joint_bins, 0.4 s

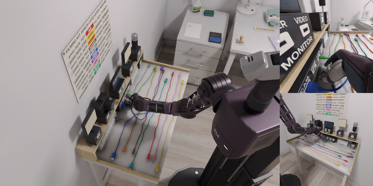R joints -2 18 35 68 -31 -54 136, 291 -591 825, 51 -44 -74, -74 -66 -12, 14, tips 12 20 104, 13 58 105, 6 36 59, -8 35 51, -17 32 47. Torso joints 823. Base. Camera 555 289 2048, -22 -58 -78, -93 36 0

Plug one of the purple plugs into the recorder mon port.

115 127 121 135 122 136 120 46 128 128 128 128 128 128 128 128 129 128 128 130 128 128 129 128 128 128 128
